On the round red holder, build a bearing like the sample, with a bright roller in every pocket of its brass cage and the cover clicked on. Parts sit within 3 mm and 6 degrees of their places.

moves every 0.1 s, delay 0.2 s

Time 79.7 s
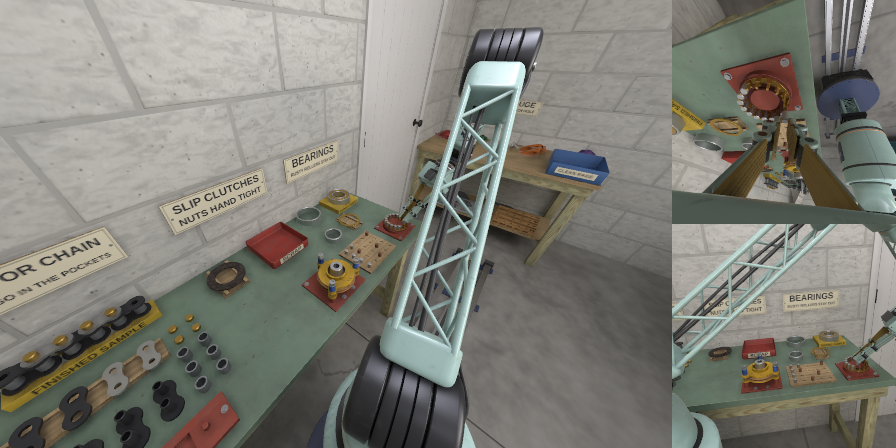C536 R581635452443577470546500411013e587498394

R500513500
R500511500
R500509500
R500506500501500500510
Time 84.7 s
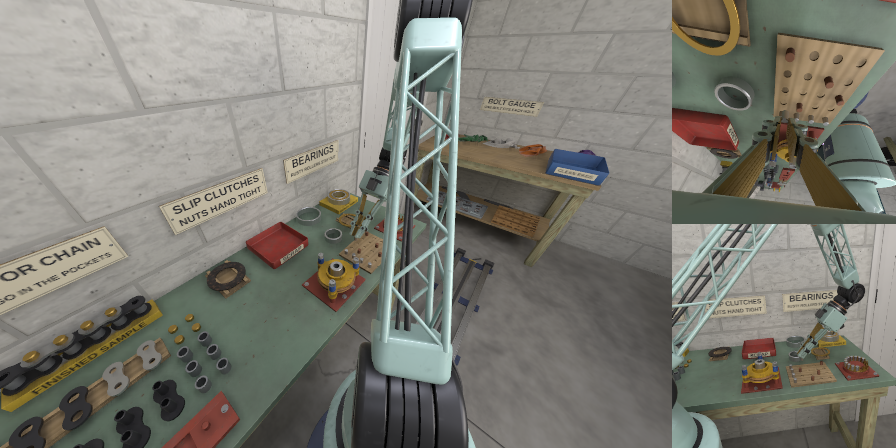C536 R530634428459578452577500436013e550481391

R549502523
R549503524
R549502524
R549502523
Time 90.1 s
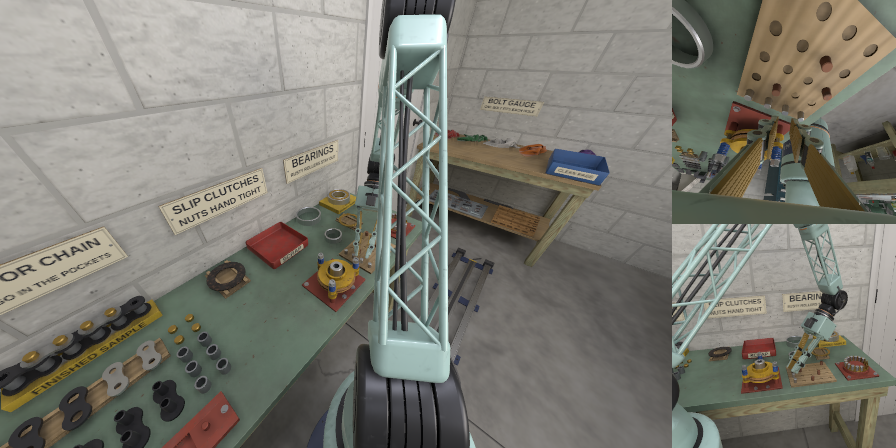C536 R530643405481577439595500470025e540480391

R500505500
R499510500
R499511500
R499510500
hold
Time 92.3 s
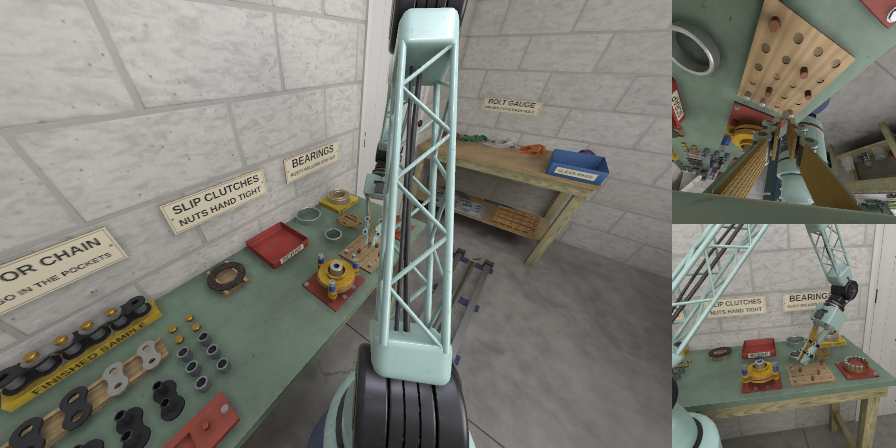C536 R542633417480577439595501470013e547480391

R542502540
R542502540
R543502541
R543503540
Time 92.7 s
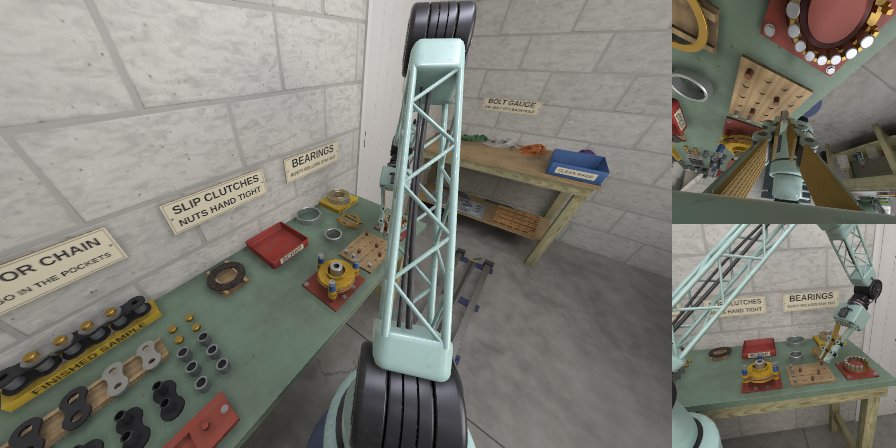C536 R559633434480576439595501470013e557491399

R542503540
R541503538
R537502536
R531502529
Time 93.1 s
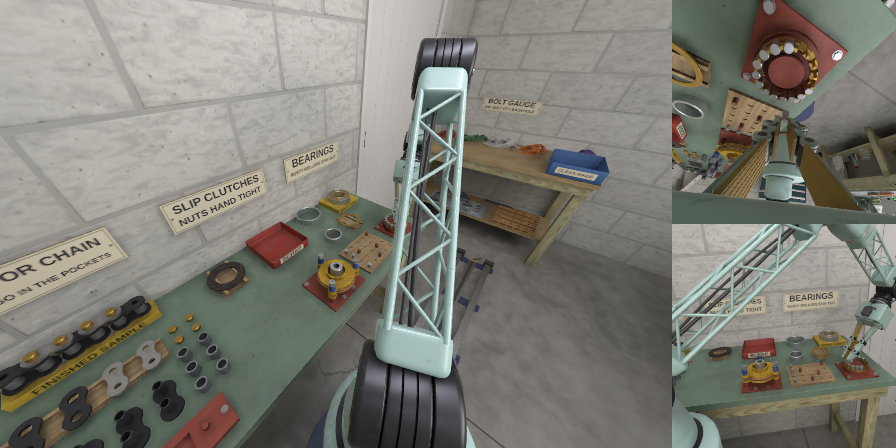C536 R576634450480576439595501470013e566504407

R522502520
R512502511
R505502505
hold
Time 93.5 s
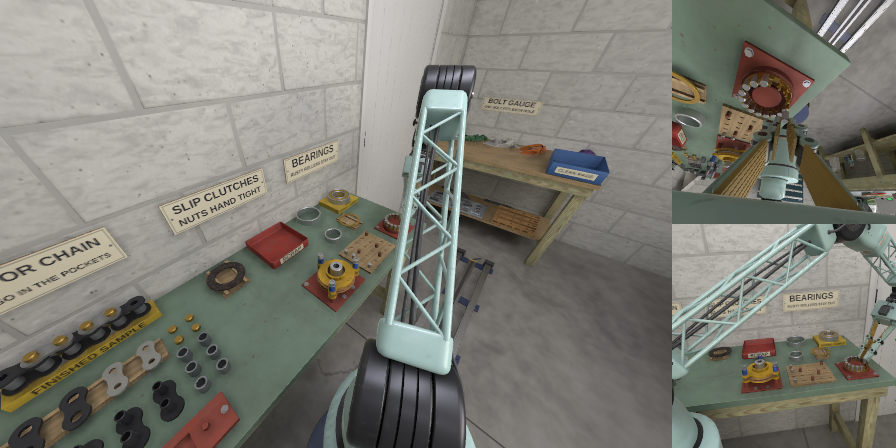C536 R586634459480576439595500470013e571513412

hold
hold
R500503500
R499506500
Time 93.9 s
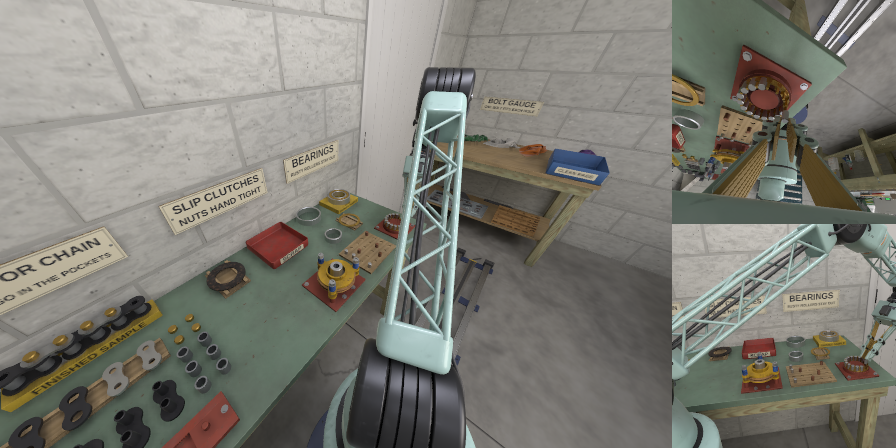C536 R586634459481577439595500470013e571514412

R499510500
R500512500
R500513500
R500512500
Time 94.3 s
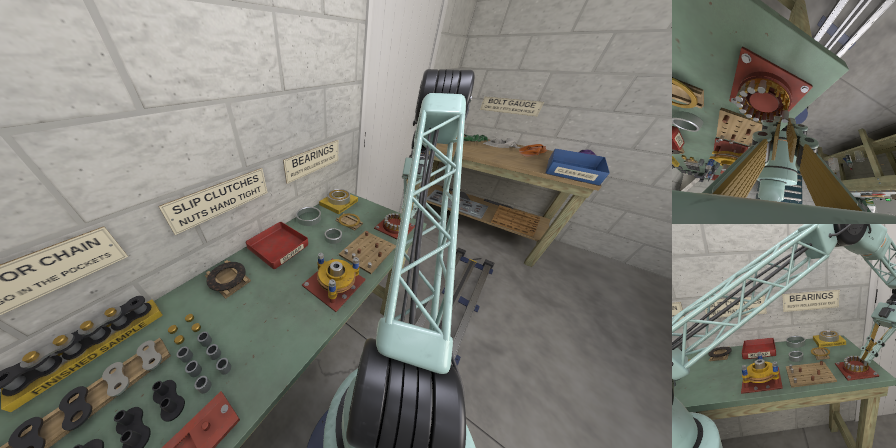C536 R586638459481577439595500470013e571515413

R500509500
R500506500500500500510
R500503500501500500508
hold
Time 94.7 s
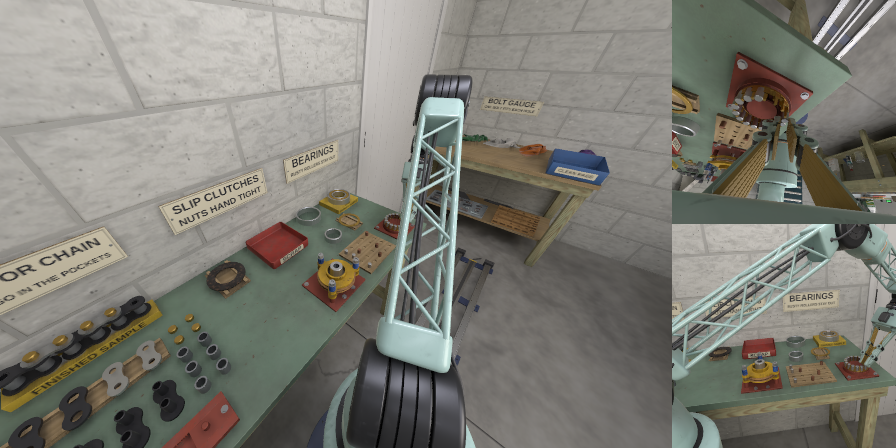C536 R586642459481576438595500470013e572518414

hold
R500500500500500500500
R500500500
hold
hold
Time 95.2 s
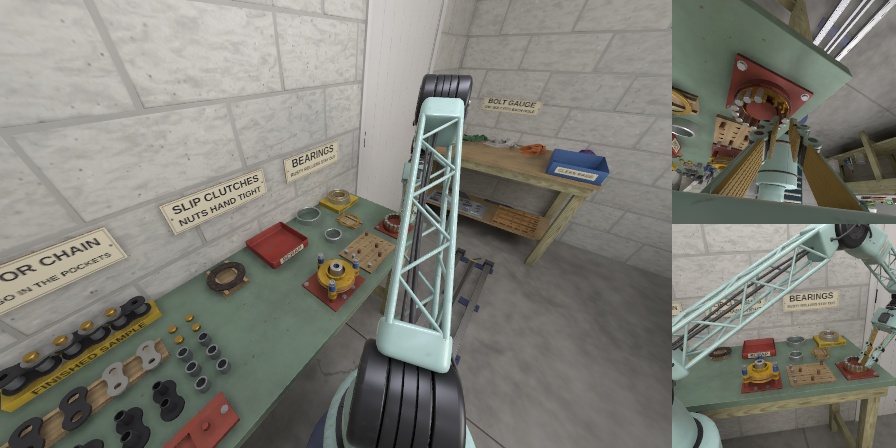C536 R586642459481577439595500470021e572517414

hold
R500492499
R496484497500499500504
R484483488500497500500
R469491478500495500500
R459497470500493500500
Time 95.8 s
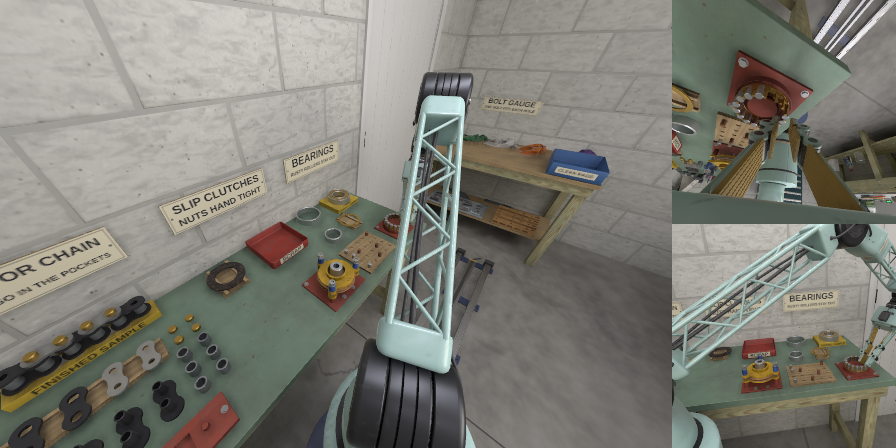C536 R585638459481577439596500471022e570513412

R455499466500492499500
R454500465500492500500
R453499465499492500500
R454499466499492500500
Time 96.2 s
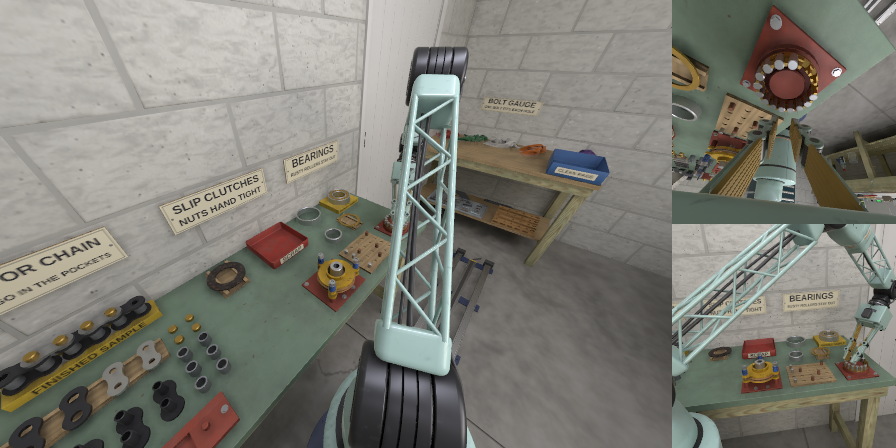C536 R569637446488577438598500480025e556499406

R453500466499492500500
R454500465500492501500
R453501466500492501500
R453501466500492501500
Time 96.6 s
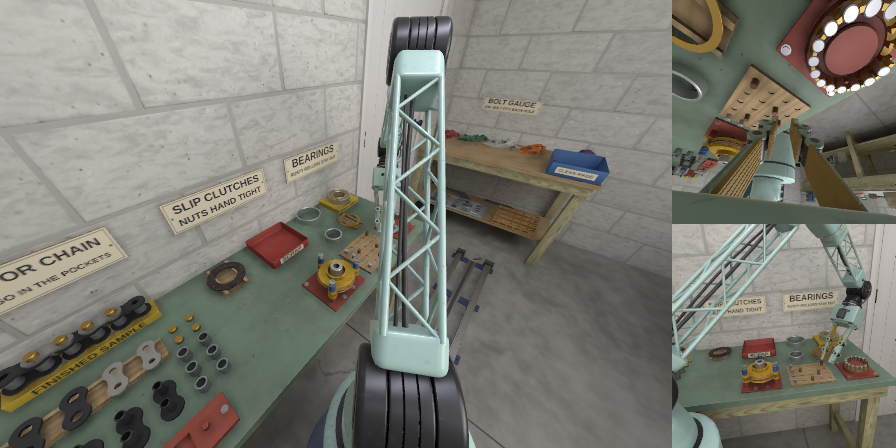C536 R550637432496577436600499492025e541489400

R453501466499493501500
R457503468499494501500
R463507473499495501500
R476512483499496501500
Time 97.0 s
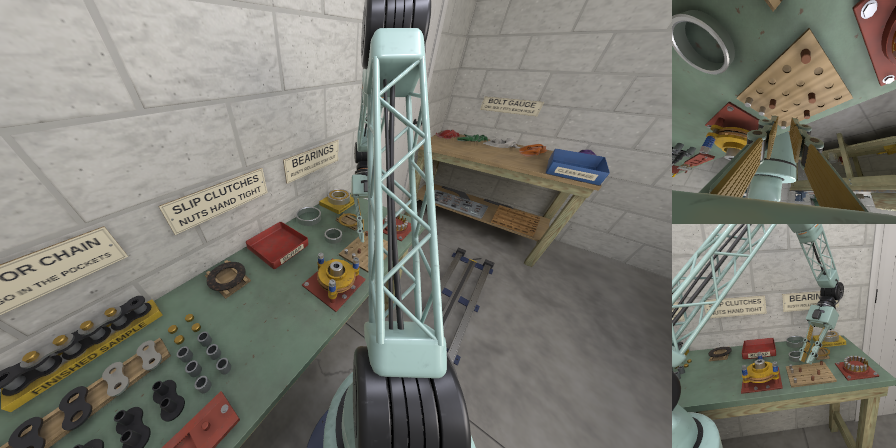C536 R531637417503577436600499504025e527482394

R488513492
R497510498
hold
hold
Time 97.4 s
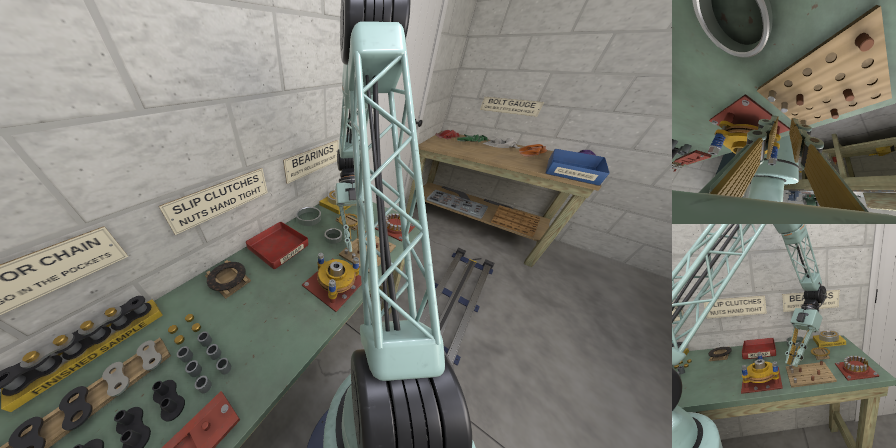C536 R522642411507577436600499510025e521483395

R500500500
R500501500
R499505500
R499510501
